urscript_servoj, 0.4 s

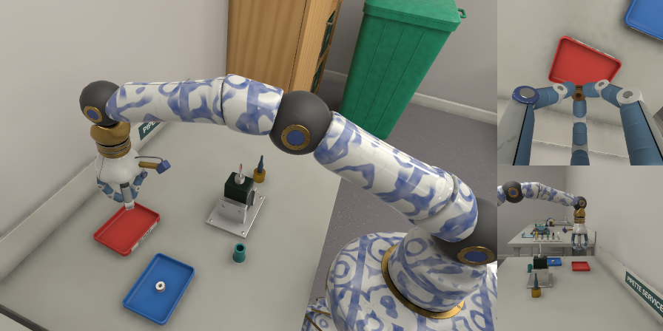R joints -5 61 8 42 -7 76 -68, 698 88 871, 3 0 -100, 20 98 1, 11, tips 0 -15 144, 10 6 143, -13 7 144. Torso joints 468. Base. Camera 319 432 1433, 21 -69 -69, -93 -37 9
servoj([-0.0893, 1.0703, 0.1374, 0.7265, -0.1247, 1.3205, -1.1912])
rq_move(234)
set_thumb([0.000, -0.015, 0.144])
set_index([0.010, 0.006, 0.143])
set_middle([-0.013, 0.007, 0.144])
set_torso([0.468])
set_base([0.000, 0.000, 0.0000])

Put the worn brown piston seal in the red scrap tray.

servoj([-0.0957, 1.1757, 0.1478, 0.7100, -0.1428, 1.2114, -1.2614])
rq_move(255)
set_thumb([0.000, -0.003, 0.138])
set_index([-0.003, -0.003, 0.134])
set_middle([0.003, -0.003, 0.134])
set_base([0.000, 0.000, 0.0003])
